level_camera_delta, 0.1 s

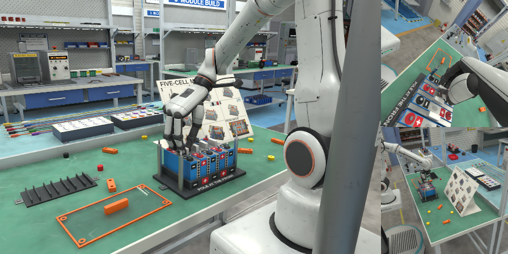R -15 320 823, -3 100 -1, -78 -3 -63, 6, tips 21 54 176, 33 81 178, 9 81 177, -14 60 80, -31 59 73. Base. Camera 438, 0 30 95, 100 -1 0

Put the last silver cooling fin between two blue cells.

R500500500500500500502t500500500i499502500m500501500r500500500l501500500 B500500500
